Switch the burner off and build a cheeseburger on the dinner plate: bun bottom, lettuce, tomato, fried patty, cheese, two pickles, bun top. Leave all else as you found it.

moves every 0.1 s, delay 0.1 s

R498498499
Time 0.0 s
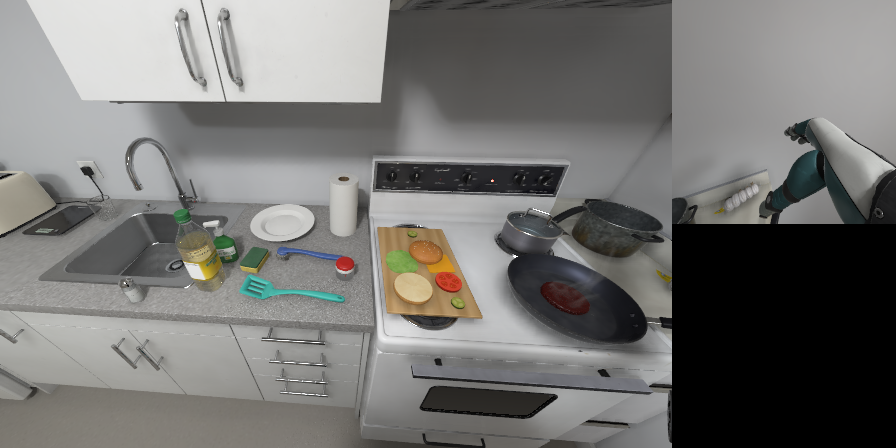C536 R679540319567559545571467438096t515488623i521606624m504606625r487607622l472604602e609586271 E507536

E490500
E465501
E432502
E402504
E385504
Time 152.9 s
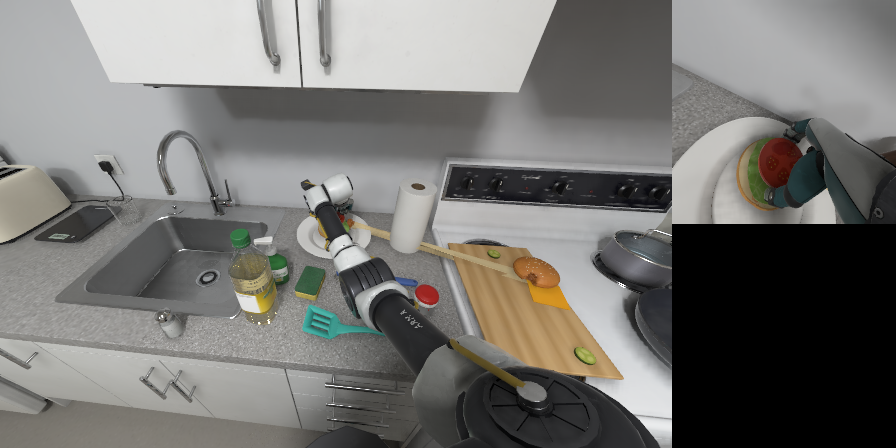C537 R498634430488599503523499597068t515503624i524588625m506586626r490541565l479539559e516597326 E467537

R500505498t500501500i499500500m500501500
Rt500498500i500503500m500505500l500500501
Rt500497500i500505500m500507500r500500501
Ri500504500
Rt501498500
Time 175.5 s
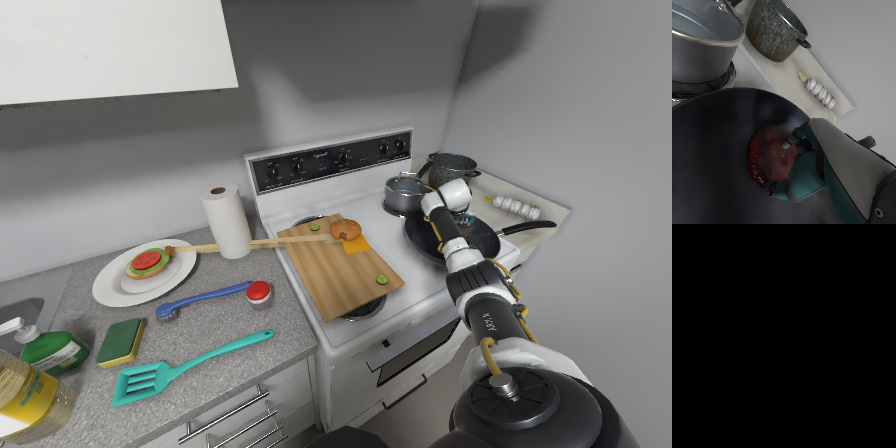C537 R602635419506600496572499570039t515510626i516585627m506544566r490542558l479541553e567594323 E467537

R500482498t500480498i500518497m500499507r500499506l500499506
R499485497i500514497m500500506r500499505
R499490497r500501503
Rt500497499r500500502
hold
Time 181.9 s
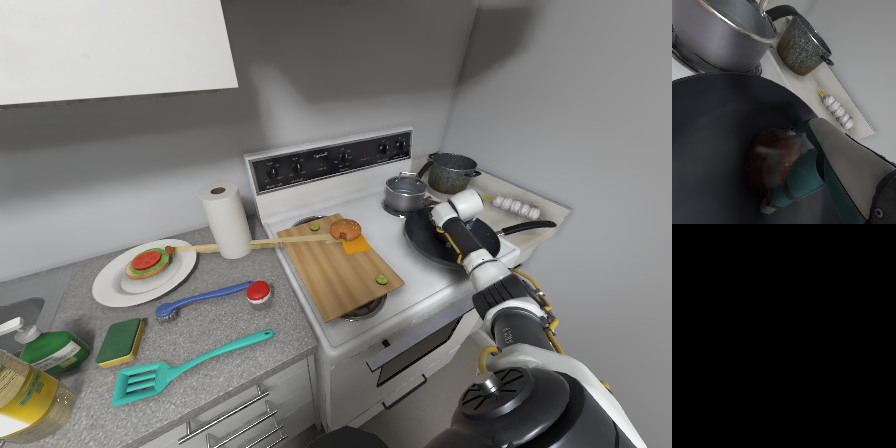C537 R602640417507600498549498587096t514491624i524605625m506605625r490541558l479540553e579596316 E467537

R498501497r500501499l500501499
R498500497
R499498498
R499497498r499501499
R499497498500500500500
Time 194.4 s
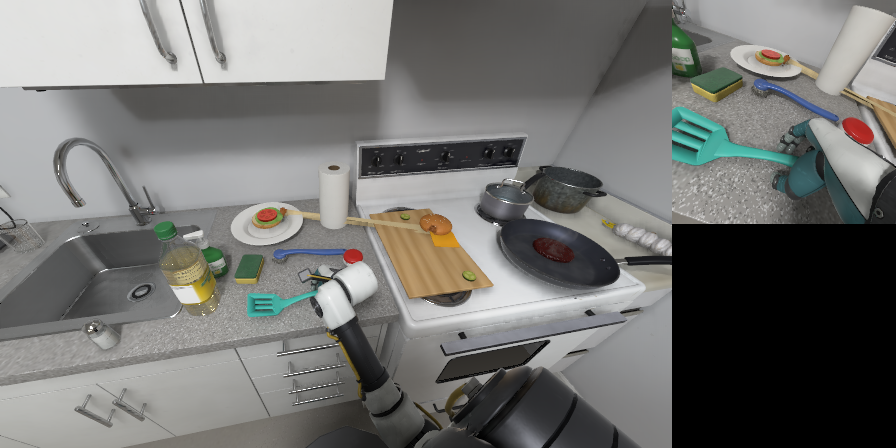C537 R487644357464593497489499599033t515524624i524570625m507575624r490541565l478540559e537637270 E467537

R501497501499493508500m500500502
R502496501499492509500m500499501
R501496501499494507500m500498501
R499496500500497504500m500496500
Rm500496499
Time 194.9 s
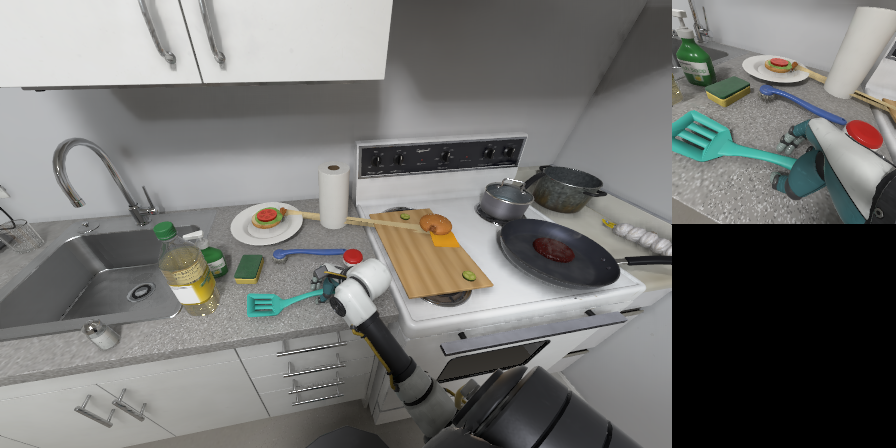C537 R487643357454588492478498598032t515524624i524570625m507574626r490540566l478539559e553634274 E467537

Rm500497499
R499499499t500509500i500491500m500493499
hold
Rt500504500i500495500m500495500
Rt500503500m500495500
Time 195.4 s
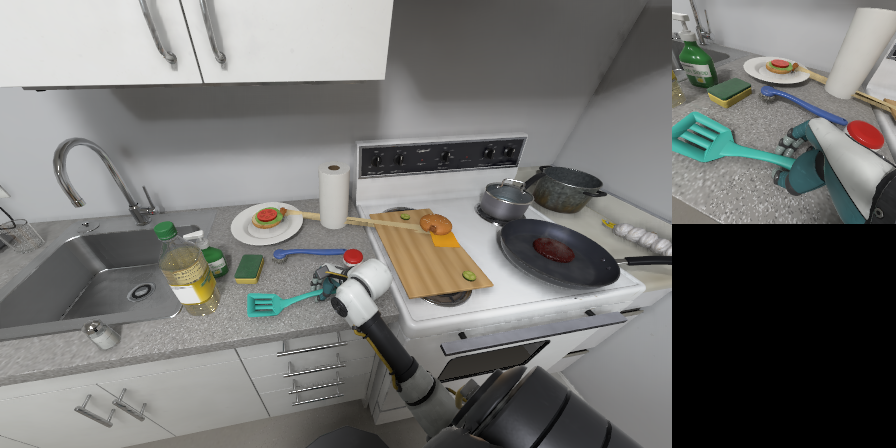C537 R487643357453588492478497598017t515531624i524562625m507565625r490540566l478539559e554634275 E467537

Rt500501500i499499500m500499500
Rt500504499i499497499m500499499r500501498l501500499
Rt500504499i499496499m499499499r500500497l501500497
Rr500500497
Rm500499500r500500497
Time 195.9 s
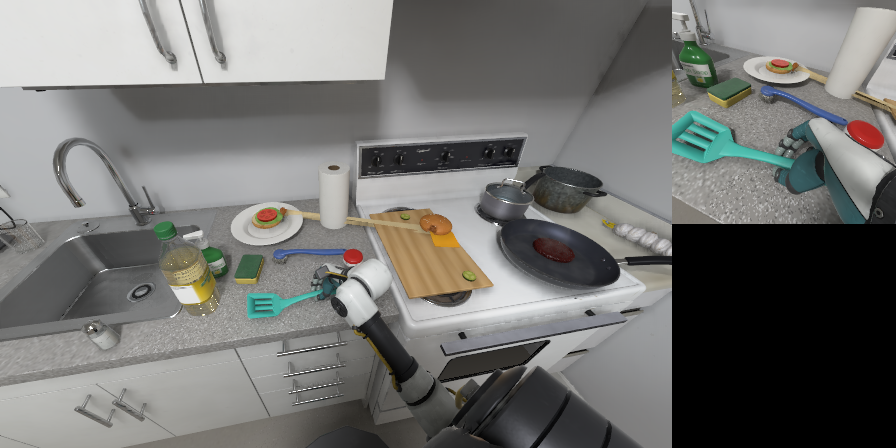C537 R487643357453588492478498598014t515533624i523561625m506563625r490540564l479539557e554634274 E467537

Rr500501498l500501498
hold
Rr500501499
hold
Rt501506498i500496499m500498499
R500498500499500502500t502515495i499492498m499494497
R500498500498500505500t503525490i498487496m499489495r500501498l500500499
R501499499498499507500t504528488i497484494m499487494r500501497l500501498
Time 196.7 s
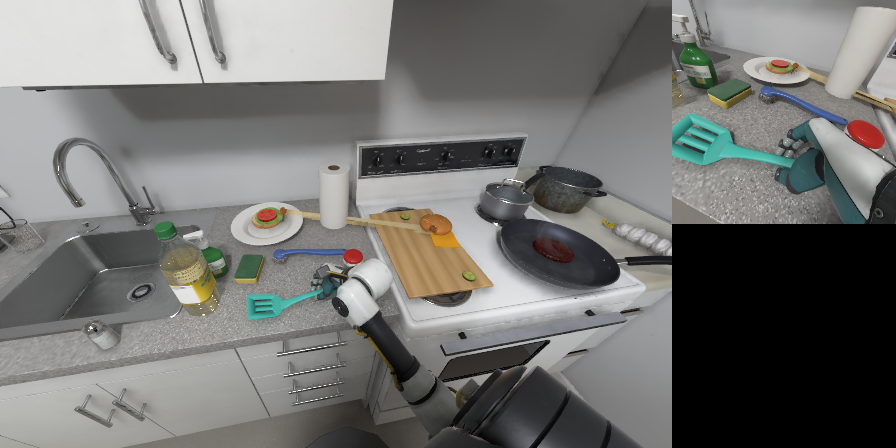C537 R487642357452587491478498598011t515535623i524561625m506561624r490541561l479540555e555634275 E467537

R500499499498499507500
Ri498483494r500501497l500501498
Rm500489495l500501498
R499498499
hold
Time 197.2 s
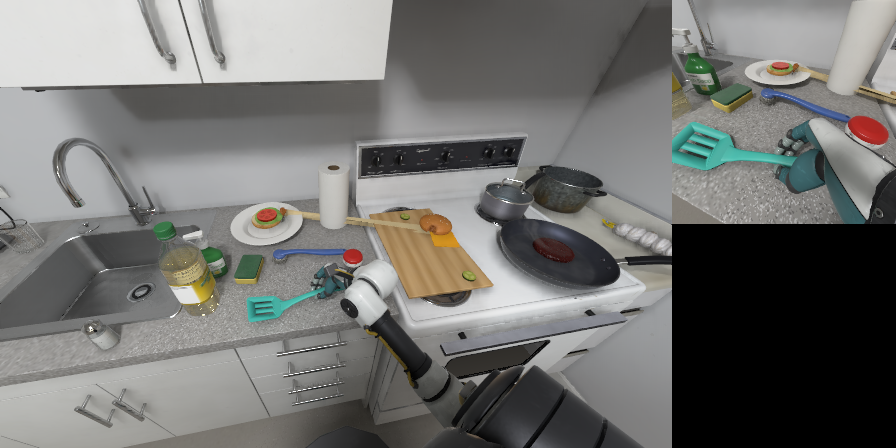C537 R487642357445583489478499597008t515537623i525561626m506559624r490543557l478542552e562631276 E467537

hold
R499490500500501500500
R500480501
R502474505501505498500
R506475508500509496500
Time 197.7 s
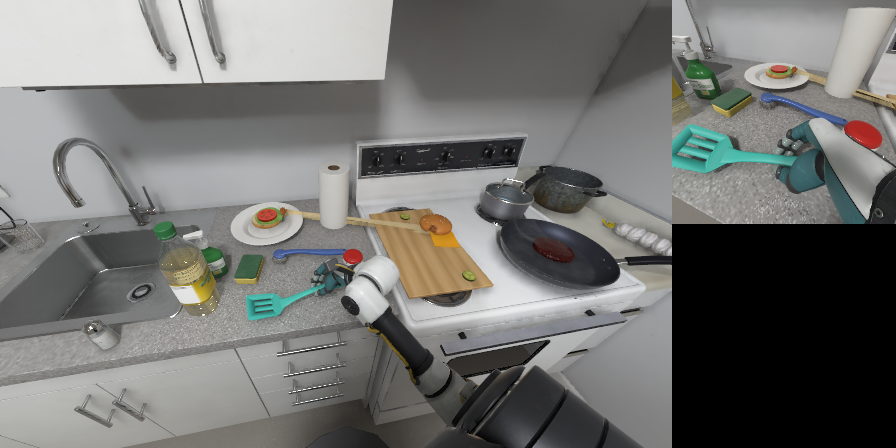C537 R488638358445583490479499598008t515536623i525560626m506559624r490543556l478542551e563631278 E467537

R508481510500513494500t504525489i496483493
R509485512500515493500
R508487511500517493500
R508486510500517494500
R508482511500517493500
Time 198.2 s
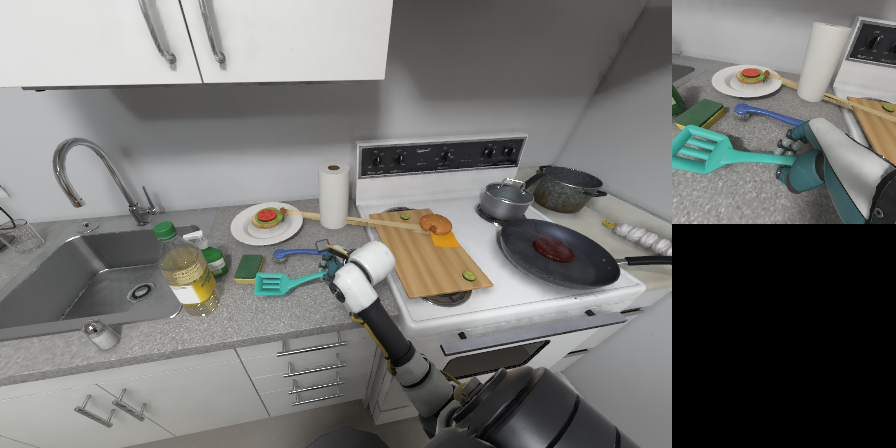C537 R492630364453588502504500600008t515536623i525560625m506559624r490543556l478542551e552633281 E467537

R508478515500517493500
R509476519499517493500
R511478520499515493500
R511479517499514494500
R510481512499512496500t505526489i495482493
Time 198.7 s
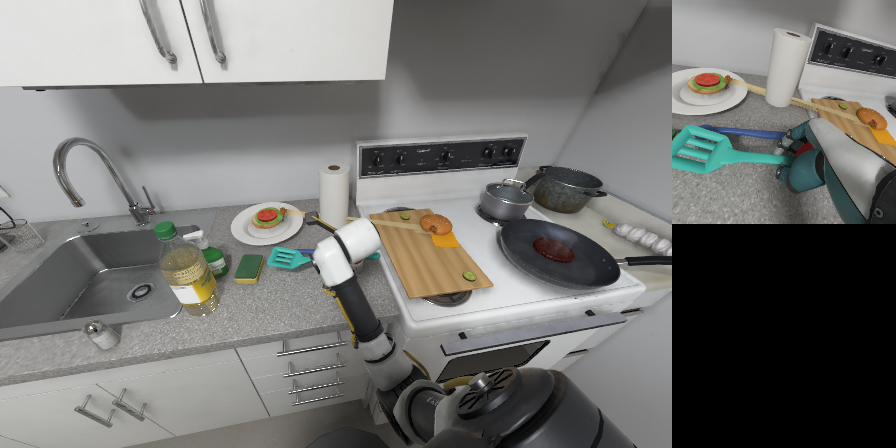C537 R498620373465593513532499595008t515536623i525560625m506559624r490543556l478542551e534632290 E467537

R508482506499511497500
R505485501499509498500
R502491499
hold
R500498499
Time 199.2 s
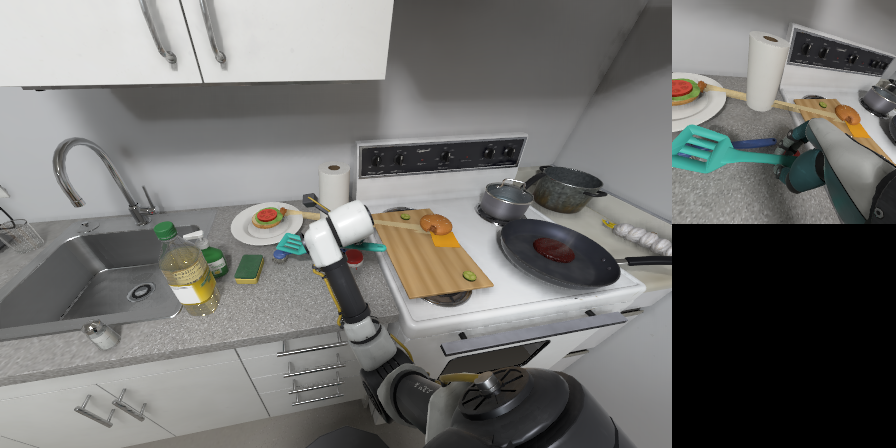C537 R502614376471594516545499589008t514536623i523561626m506559624r490543556l478542551e527628296 E467537

hold
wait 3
R499497498
Rt506525489i497481492
hold
hold
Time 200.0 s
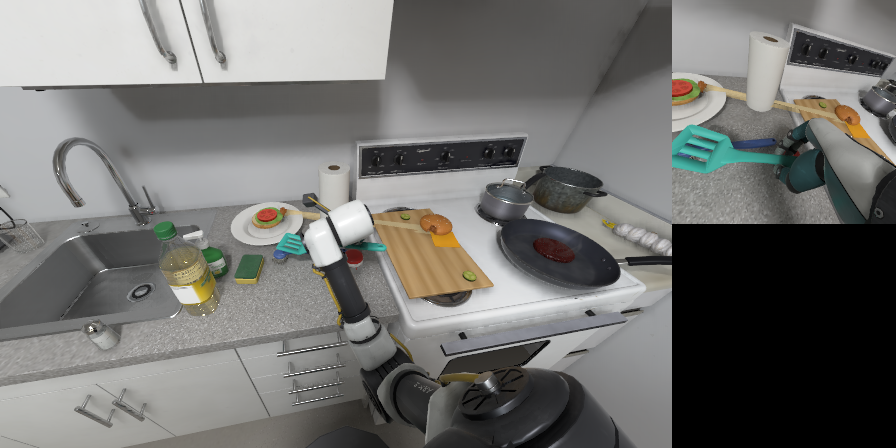C537 R502613375471594516545499589008t515536623i524560625m506559624r490543556l478542551e526628297 E467537

B501500497
B502498488
B504496476
B507494463
B509491451
B511489442
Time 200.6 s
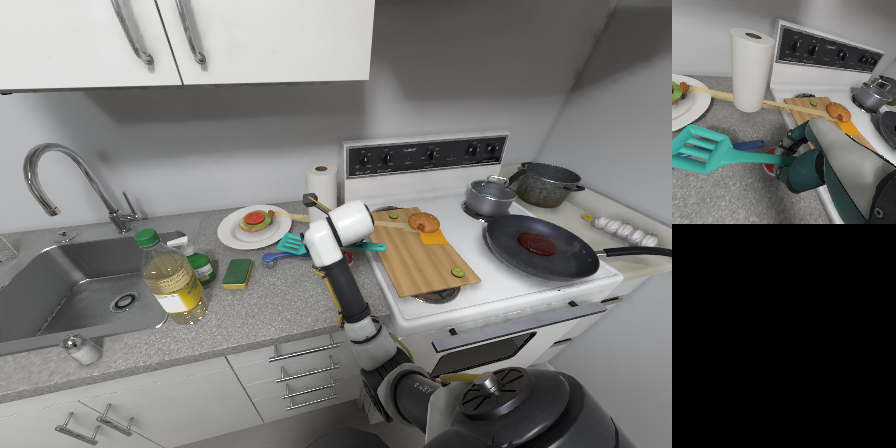C537 R502613376471594516545499589008t515536623i524560625m506559624r490543556l478542551e527628297 E467537

B512488434
B513488428
B514487426
R499497497 B514487425
B513487427
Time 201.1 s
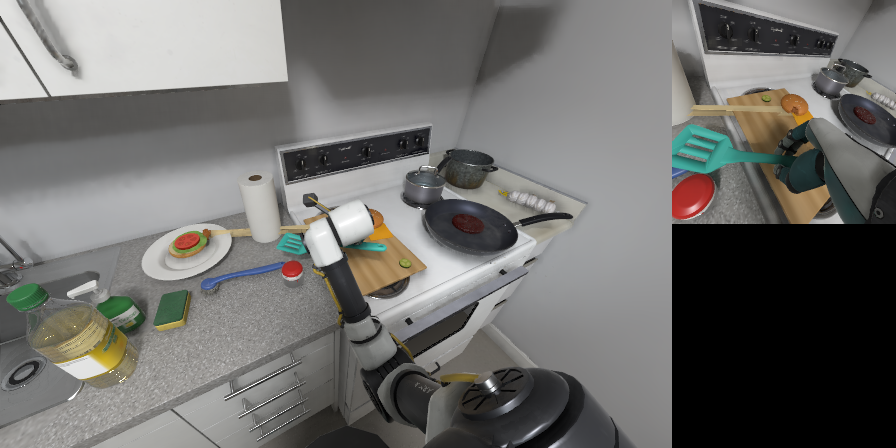C537 R502613376471594516545499589008t515536623i524560625m506559624r490543556l478542551e527628297 E467537

B512488430
B512489436
R500498498500501500500 B510490446
B508492454
B506494466
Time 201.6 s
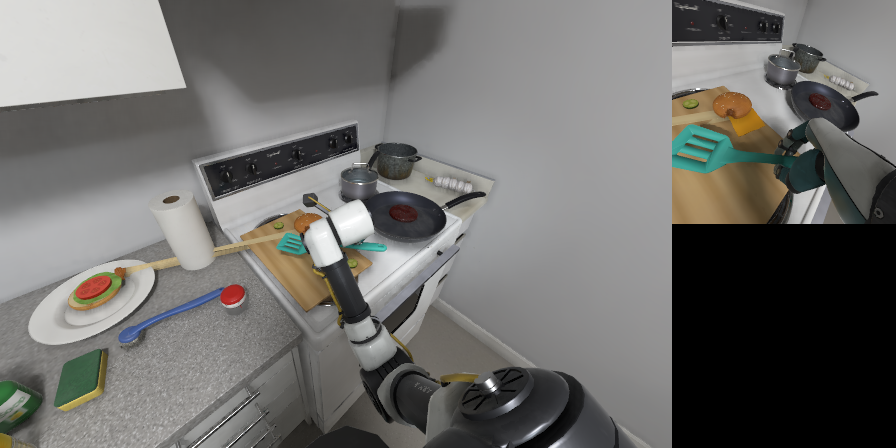C537 R502613375471594516545499589008t515536623i524560625m506559624r490543556l478542551e526628296 E467537

Rt507525489i496480491m499491496 B504496479
B502499491
hold
hold
hold
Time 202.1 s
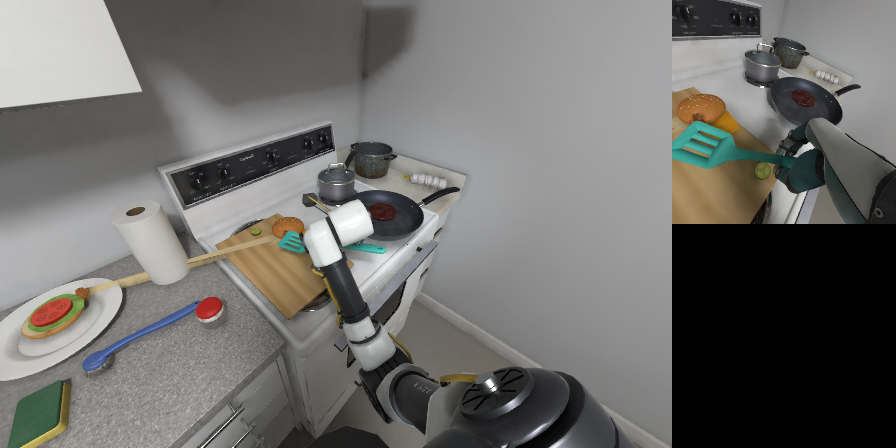C537 R502613375471594516545499589008t516536623i522561625m506558624r490543556l478542551e526628296 E467537

hold
hold
Rt505525489
hold
hold
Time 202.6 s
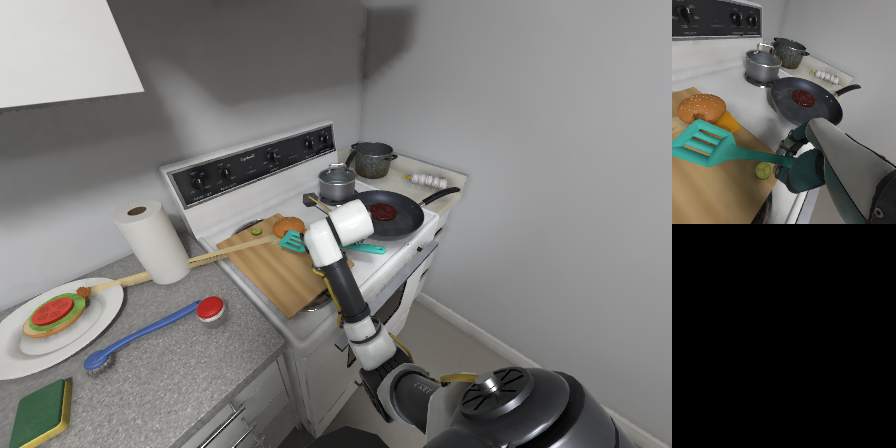C537 R502614375471594516545499589008t516536623i522561625m506558624r490543556l478542551e526628296 E467537

R506500506499502498500
R514503514499504496500
R521502523500505496500t504525489
R526500528502506496500
R531497533505508496500
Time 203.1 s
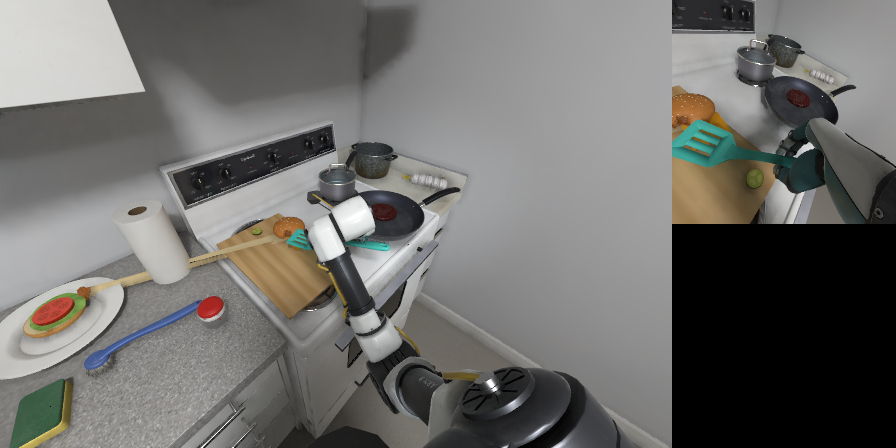C537 R507615381475595516549498587008t515536623i522561625m506558624r490543556l478542551e531626300 E467537

R534495536508510497500
R533492539511511500500
R531491539513511501500
R535492535508511499500
R541492529502512497500
